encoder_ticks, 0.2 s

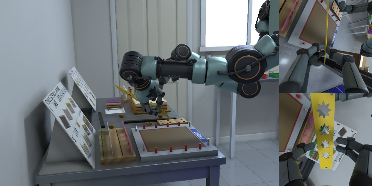R joints 15 -2 109 21 -78 -42, 620 -141 233, 67 38 -64, 39 55 74, 50, tips 0 -34 131, 12 33 132, -12 33 132. L joints 53 -12 42 37 -107 56, 576 -26 203, -34 -62 -71, -66 -38 64, 0, tips 0 7 144, 12 -6 146, -12 -6 146. Torso joints 849. Base. Camera 618 920 450, 2 -98 -20, -100 -2 -3
2215,2025,3285,2289,1156,1565,50,0,-34,131,12,33,132,-12,33,132,2650,1914,2521,2467,827,2682,0,0,7,144,12,-6,146,-12,-6,146,849,0,0,2048

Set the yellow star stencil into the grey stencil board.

2231,2005,3260,2258,1147,1562,50,0,-35,132,12,33,132,-12,33,132,2651,1915,2520,2467,827,2681,0,0,-13,132,12,10,137,-12,10,138,849,0,0,2048
